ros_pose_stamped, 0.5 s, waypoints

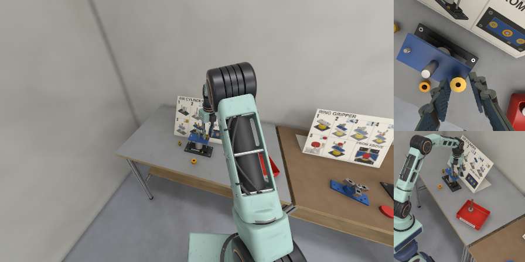R 595 94 162, -1 -1 -100, 51 -86 0, 36. Base. Camera 4 138 717, 75 3 -67, 4 -100 0
pose: {position: {x: 0.5955, y: 0.0939, z: 0.1623}, orientation: {x: 0.964, y: 0.267, z: -0.004, w: 0.003}}
gripper: {position: 0.0357}
base: {forward: 0.0000, left: 0.0000, turn_left: 0.000}

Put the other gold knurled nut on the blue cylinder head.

pose: {position: {x: 0.5951, y: 0.0946, z: 0.1735}, orientation: {x: 0.962, y: 0.272, z: -0.005, w: 0.003}}
gripper: {position: 0.0351}
base: {forward: -0.0001, left: 0.0001, turn_left: 0.000}
